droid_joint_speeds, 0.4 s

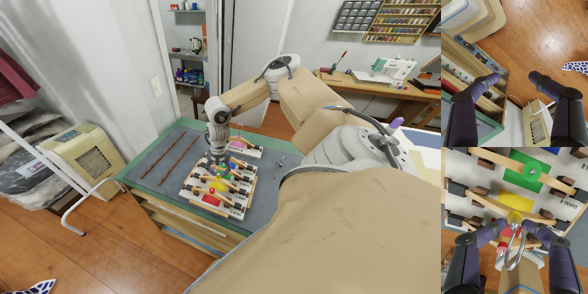R joints 102 51 -124 111 -64 -2 -70, 341 -353 120, 0 0 -100, -79 -61 0, 20, tips 0 -19 146, 0 18 146. L joints 111 34 -109 109 -77 13 51, 375 249 228, -1 0 -100, 39 92 0, 41, tips 0 29 146, 0 -29 146. Torso joints 636. Base. Head -48 43. Camera 72 -62 650, 49 -55 -68, -75 -67 0

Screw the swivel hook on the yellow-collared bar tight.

[0.01, 0.00, 0.00, 0.01, -0.01, 0.00, -1.49, 0.84, 0.000, 0.000, 0.000, 0.000, 0.000, 0.000, 0.01, 0.00, 0.00, 0.00, -0.01, 0.01, 0.00, 0.67, 0.000, 0.000, 0.000, 0.000, 0.000, 0.000, -0.004, 0.000, 0.000, 0.000, 0.00, 0.00]
